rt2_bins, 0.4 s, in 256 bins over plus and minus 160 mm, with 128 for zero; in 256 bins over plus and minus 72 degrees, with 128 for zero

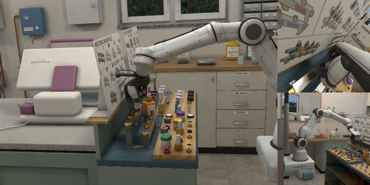R 731 -29 988, 1 -2 -100, 46 -89 2, 7, tips 25 46 155, 26 83 156, 9 64 89, -14 61 79, -31 60 72. Base. Camera 450 1349 1435, 17 -95 -25, -98 -17 -5

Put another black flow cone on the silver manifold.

0 103 126 142 128 128 127 229 128 123 128 127 134 128 128 127 130 128 127 130 128 127 130 128 128 128
